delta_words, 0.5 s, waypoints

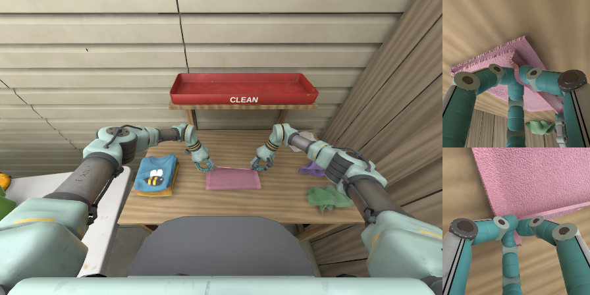R 178 660 440, -37 91 -18, -76 -18 63, 0, tips 0 -6 142, 1 7 141, -9 -4 142. L -63 659 436, 38 91 -19, 1 20 98, 0, tips 0 10 143, 5 -3 141, -6 -4 142. Base. Head 0 48. Camera 699, 0 75 66, 100 0 0

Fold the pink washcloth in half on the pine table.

R down 4 near 2 open 7t500490504i513500505m495510505 L down 4 near 2t500491495i491505494m510506494 B500500500
